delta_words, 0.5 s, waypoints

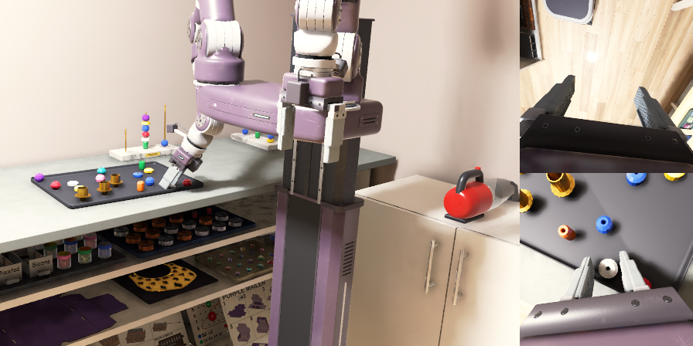R -239 508 1706, -52 84 15, 30 1 95, 42. L 93 226 997, 0 100 0, 69 0 -73, 94. Base. Camera 534, 1 26 96, 100 -5 0

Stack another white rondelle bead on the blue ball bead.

R up 7 ccw 1 close 20 L right 0 B500500500
